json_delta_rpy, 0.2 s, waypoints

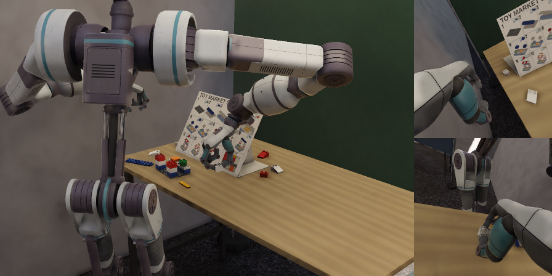R 259 -291 89, -10 -8 -99, -44 90 -3, 13, tips 25 34 133, 26 81 135, 9 56 79. L 703 163 172, -10 -7 -99, -77 63 3, 24, tips 24 -27 133, 25 -88 135, 9 -55 92. Base. Camera -1552 -538 826, 94 15 -32, 16 -99 0

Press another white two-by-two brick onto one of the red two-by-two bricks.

{"right": {"position": {"x": 25.2, "y": 51.0, "z": 2.8}, "rotation": {"roll": 0.3, "pitch": 0.0, "yaw": 4.1}, "grip": 0.00, "thumb": {"thumb_x": 0.9, "thumb_y": 11.5, "thumb_z": -3.3}, "index": {"index_x": 2.2, "index_y": -11.9, "index_z": -4.8}, "middle": {"middle_x": 0.0, "middle_y": 0.1, "middle_z": 0.0}}, "left": {"position": {"x": -0.1, "y": 0.2, "z": 0.0}, "rotation": {"roll": -0.1, "pitch": 0.0, "yaw": 0.0}, "thumb": {"thumb_x": 0.3, "thumb_y": -0.2, "thumb_z": 0.4}, "index": {"index_x": -0.1, "index_y": -0.4, "index_z": 0.0}, "middle": {"middle_x": 0.0, "middle_y": -0.1, "middle_z": 0.0}}, "base": {"forward": -0.1, "left": 0.0, "turn_left": 0.0}}
